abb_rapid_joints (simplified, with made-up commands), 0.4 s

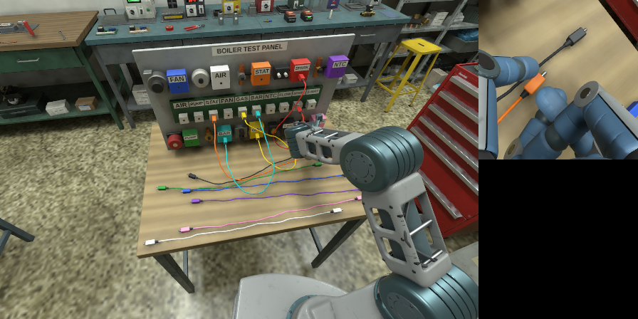R joints 63 -99 43 89 44 26 158, 647 -47 57, 51 -40 -76, -80 -55 -25, 6, tips 0 -39 157, -23 0 98, 0 -14 135, -1 0 151. Torso joints 588. Base. Head 9 50. Camera 18 176 697, 64 10 -76, 15 -99 0
MoveAbsJ [63.3,-99.0,43.2,88.8,44.4,26.1,158.2], v10, fine, tool0;
g_MoveTo 5.9;
Set_thumb [0.0,-39.3,157.4];
Set_index [-23.4,0.0,98.3];
Set_middle [0.0,-14.4,134.6];
Set_ring [-1.3,0.0,150.9];
Set_torso [588.4];
Set_base [0.0,0.0,0.0];
Set_head [8.9,49.5];

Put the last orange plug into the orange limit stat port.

MoveAbsJ [61.1,-97.4,46.6,86.8,44.8,25.5,160.3], v50, fine, tool0;
g_MoveTo 11.0;
Set_middle [0.0,-10.5,139.7];
Set_ring [3.1,0.0,147.8];
